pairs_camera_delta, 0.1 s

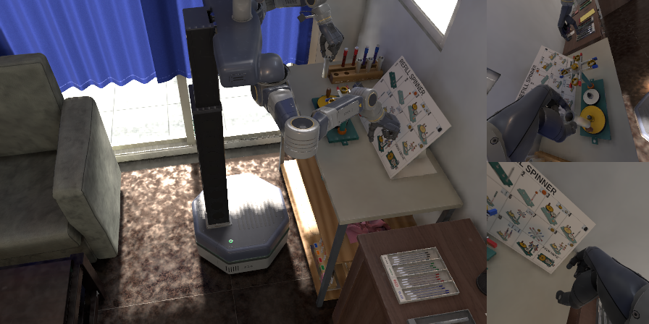R 480 -86 1457, 2 66 75, 99 -14 10, 33, tips 15 14 124, 15 79 125, 7 44 74, -10 40 66, -22 40 59. L 346 -432 1714, 2 66 75, -61 -58 53, 13, tips 15 -28 124, 15 -66 125, 7 -45 63, -10 -43 56, -22 -42 51. Base. Camera 2069, -2 -66 -75

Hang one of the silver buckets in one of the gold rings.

R: position x=+0 y=+0 z=+0 thumb thumb_x=+0 thumb_y=+0 thumb_z=+0 index index_x=+0 index_y=+0 index_z=+0 middle middle_x=+0 middle_y=+0 middle_z=+0 ring ring_x=+0 ring_y=+0 ring_z=-1 little little_x=+0 little_y=+0 little_z=+0 | L: position x=-10 y=+27 z=-44 rotation rx=-0.4 ry=+1.7 rz=+1.8 grip=-13 thumb thumb_x=+2 thumb_y=-18 thumb_z=-6 index index_x=+3 index_y=+19 index_z=-6 middle middle_x=+0 middle_y=+1 middle_z=+1 ring ring_x=+0 ring_y=+0 ring_z=+0 little little_x=+1 little_y=+1 little_z=+1 | base forward=+0 left=+0 turn_left=+0.0
